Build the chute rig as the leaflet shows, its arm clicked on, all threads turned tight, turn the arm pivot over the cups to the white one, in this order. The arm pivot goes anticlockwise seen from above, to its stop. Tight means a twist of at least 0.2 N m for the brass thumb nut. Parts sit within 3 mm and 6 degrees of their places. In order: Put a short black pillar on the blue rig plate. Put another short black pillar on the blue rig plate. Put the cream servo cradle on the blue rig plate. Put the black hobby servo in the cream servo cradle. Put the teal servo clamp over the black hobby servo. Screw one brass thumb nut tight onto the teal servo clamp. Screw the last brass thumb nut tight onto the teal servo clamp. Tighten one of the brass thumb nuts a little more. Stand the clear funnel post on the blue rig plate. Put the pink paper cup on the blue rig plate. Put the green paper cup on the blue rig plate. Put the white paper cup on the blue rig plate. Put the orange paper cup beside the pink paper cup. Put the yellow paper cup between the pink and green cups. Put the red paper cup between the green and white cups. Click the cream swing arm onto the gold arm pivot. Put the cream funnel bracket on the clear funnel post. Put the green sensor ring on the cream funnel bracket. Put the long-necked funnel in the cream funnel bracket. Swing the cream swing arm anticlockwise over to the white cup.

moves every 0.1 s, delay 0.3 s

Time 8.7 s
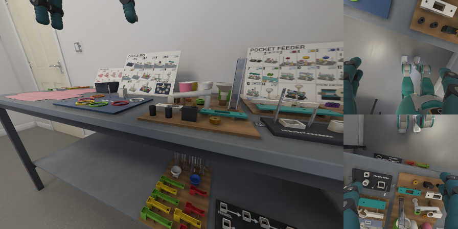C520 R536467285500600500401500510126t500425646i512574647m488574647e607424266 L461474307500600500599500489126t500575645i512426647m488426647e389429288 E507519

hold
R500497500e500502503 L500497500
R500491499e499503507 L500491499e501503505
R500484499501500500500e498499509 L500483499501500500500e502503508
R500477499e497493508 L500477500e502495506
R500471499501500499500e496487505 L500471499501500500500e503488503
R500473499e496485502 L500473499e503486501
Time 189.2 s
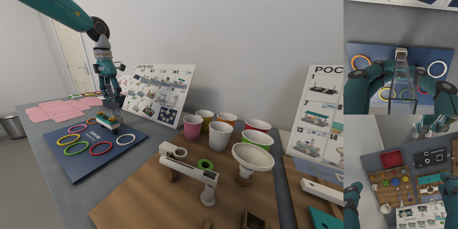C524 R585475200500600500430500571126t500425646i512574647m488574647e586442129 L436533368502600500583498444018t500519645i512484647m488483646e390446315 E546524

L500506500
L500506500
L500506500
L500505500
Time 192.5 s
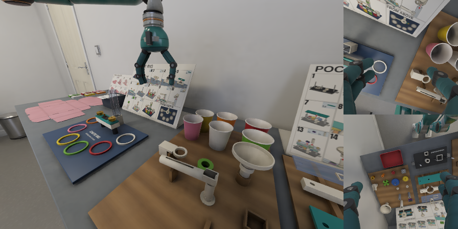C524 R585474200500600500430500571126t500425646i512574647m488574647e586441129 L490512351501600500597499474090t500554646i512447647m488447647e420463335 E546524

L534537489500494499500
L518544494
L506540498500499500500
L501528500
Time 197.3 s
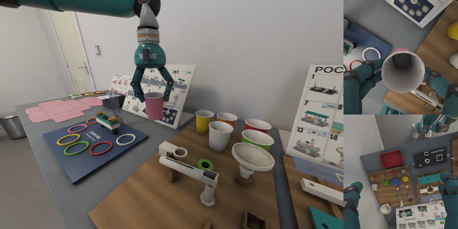C524 R585475200500600500430500571126t500425646i512574647m488574647e586441128 L475524341502600501599498490058t500543646i512467647m488467647e401457326 E546524

L440500507m500501500
L440500509t500499500i500501500e483469462
L440500512
L441500514t500499500
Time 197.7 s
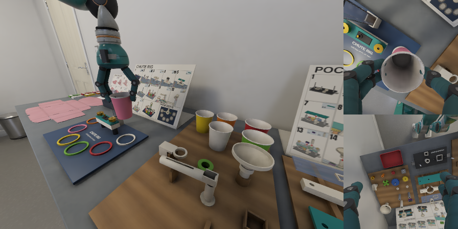C524 R585475200500600500430500571126t500425646i512574647m488574647e586442129 L448525344502600500599498490057t500542646i512467647m488467647e387438308 E546524

L441499515
L441499516
L443505516
L447515515t500499500
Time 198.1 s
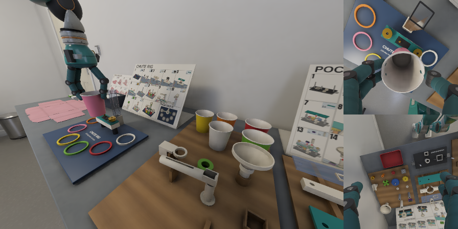C524 R585475200500600500430500571126t500425646i512574647m488574647e586441129 L422524350502600501599498490058t500542646i512468647m488468647e383430296 E546524

L458526512
L473535508
L486536504
L494528501500500501500
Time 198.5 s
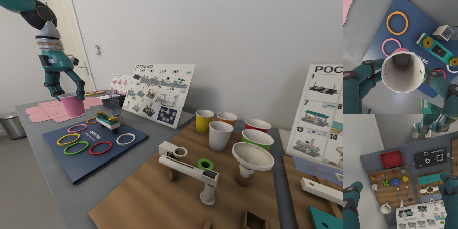C524 R585475200500600500430500571126t500425646i512574647m488574647e586441129 L399531356503600500599497490058t500542646i512468647m488468647e382431295 E546524

L498517500
L500507500
hold
hold
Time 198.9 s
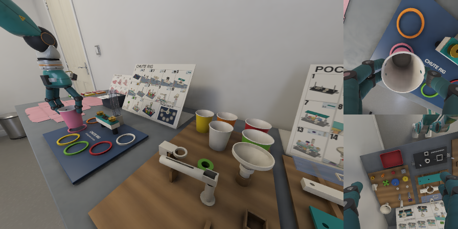C524 R585475200500600500430500571126t500425646i512574647m488574647e586441128 L396543357502600500599498490058t500542646i512468647m488468647e383436301 E546524

hold
L500503500
L501507501501500499500
L500508501
L500506501
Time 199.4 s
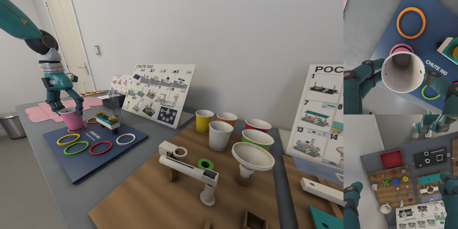C524 R585475200500600500430500571126t500425646i512574647m488574647e586441129 L396544358502600501599498490058t500542646i512468647m488468647e383436302 E546524

L500504500
hold
hold
hold
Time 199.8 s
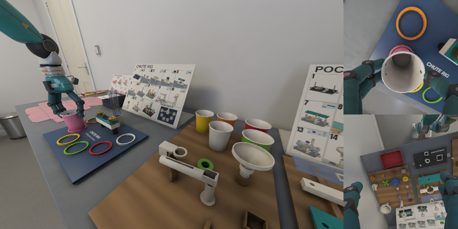C524 R585475200500600500430500571126t500425646i512574647m488574647e586441129 L396547358503600501599497490058t500542646i512468647m488468647e383437303 E546524

L500499500
L500498500t500501500i500501500m500501500
Lt500502500i500498500m500498500
Lt500503500i500497500m500497500
Lt500504500i500495500m500495500
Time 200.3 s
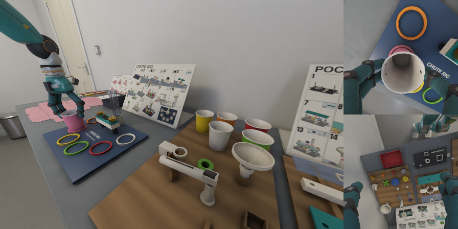C524 R585475200500600500430500571126t500425646i512574647m488574647e586441129 L396546358503600501599497490058t500542646i512468647m488468647e383437303 E546524

Lt500508500i500487500m500488500
Lt500513500i500482500m500481500
L500498500t500509500i500484500m500484500
L500488500t500503500
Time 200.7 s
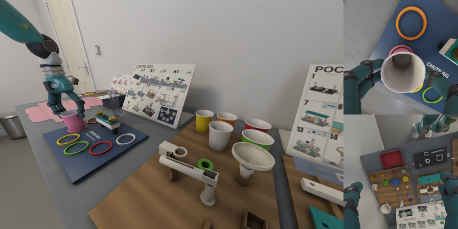C524 R585475200500600500430500571126t500425646i512574647m488574647e586441129 L396546358503600501599497490067t500547646i512463647m488463647e383437303 E546524

L502479500
L509479498e496493490
L519484495e497495493
L533491492500499500500e500497498
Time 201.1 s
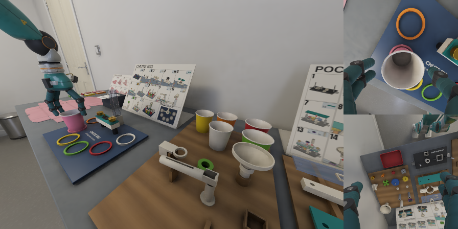C524 R585475200500600500430500571126t500425646i512574647m488574647e586441129 L396541358503600502599497490090t500555646i512447647m488447647e383435300 E546524

L546497489
L555499487499498500500
L559499485
L561498485500498500500
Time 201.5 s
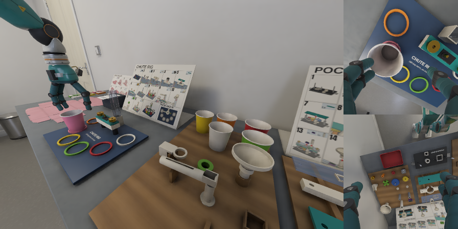C524 R585475200500600500430500571126t500425646i512574647m488574647e586442129 L410537354502600502600498491090t500554646i512447647m488447647e383434299 E546524

L561498485500498500500
L560499485500498500500
L560499485500498499500
L561498485500498499500
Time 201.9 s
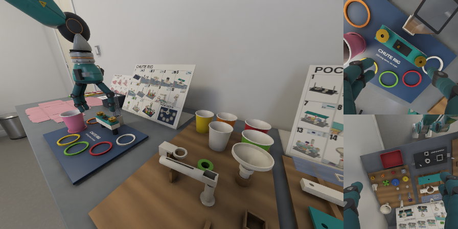C524 R585475200500600500430500571126t500425646i512574647m488574647e586442129 L436536347501600501600499494090t500554646i512447647m488447647e386438307 E546524

L561498485500498500500
Re500500500 L561498484499498500500e533535534
L561498485499498499500
L561498485500498500500
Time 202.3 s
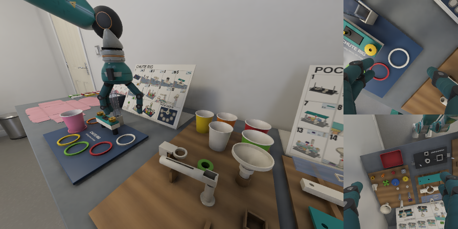C524 R585475200500600500430500571126t500425646i512574647m488574647e586442129 L463535340501600501600499496090t500554646i512447647m488447647e394452320 E546524

L560499484500498500500
L560498484500498500500
L560498485500498500500
L560499485500498499500e560515509
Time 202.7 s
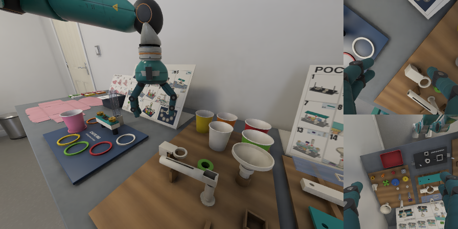C524 R585475200500600500430500571126t500425646i512574647m488574647e586441129 L490534333501600500600499499090t500554646i512447647m488447647e415467333 E546524

L560499484500498499500
L560498485500498500500
L560497485500498500500
L560498485
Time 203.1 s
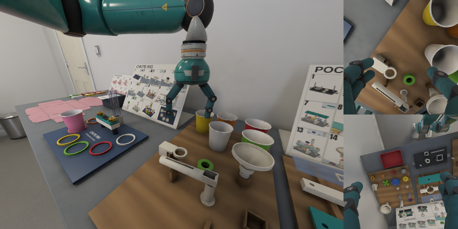C524 R585475200500600500430500571126t500425646i512574647m488574647e586442129 L516533326501600500600499502090t500554646i512447647m488447647e442474338 E546524

L559498485500498499500
L550499487
L540501490
L525507494
